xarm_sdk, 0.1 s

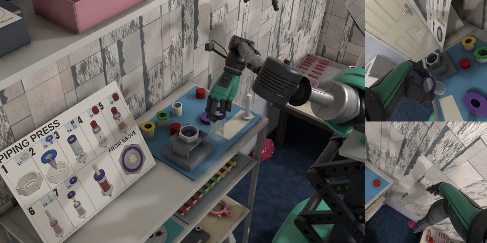R 515 -97 323, 0 0 -100, 100 0 0, 96, tips 15 -12 123, 21 106 124, 4 106 125, -13 107 122, -28 104 102. L 429 305 134, 0 -1 -100, 5 -100 1, 44, tips 15 -15 124, 24 -74 126, 7 -75 125, -10 -41 62, -21 -40 56. Camera -134 1256 1051, 45 -61 -66, -81 -59 -1
right.set_servo_cartesian([514.6, -97.4, 323.3, -179.9, 0.0, 90.0])
right.set_gripper_position(850)
right.move_thumb(15.0, -12.0, 123.1)
right.move_index(21.1, 105.6, 124.2)
right.move_middle(4.0, 106.3, 125.3)
right.move_ring(-12.5, 106.7, 121.6)
right.move_little(-28.1, 104.4, 102.2)
left.set_servo_cartesian([428.8, 305.3, 134.3, 179.4, 0.1, 3.0])
left.set_gripper_position(390)
left.move_thumb(15.4, -15.2, 124.2)
left.move_index(23.6, -73.7, 125.5)
left.move_middle(6.5, -74.9, 125.3)
left.move_ring(-9.9, -40.8, 61.6)
left.move_little(-21.0, -40.0, 56.1)

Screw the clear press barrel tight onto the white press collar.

right.set_servo_cartesian([514.4, -97.5, 323.4, -179.9, 0.0, 90.0])
left.set_servo_cartesian([432.5, 313.3, 182.4, 179.4, 0.0, 9.0])
left.set_gripper_position(257)
left.move_thumb(16.1, -28.3, 122.4)
left.move_index(22.6, -66.5, 124.4)
left.move_middle(6.5, -67.3, 123.4)
left.move_ring(-10.0, -40.8, 59.8)
left.move_little(-21.0, -39.9, 54.7)
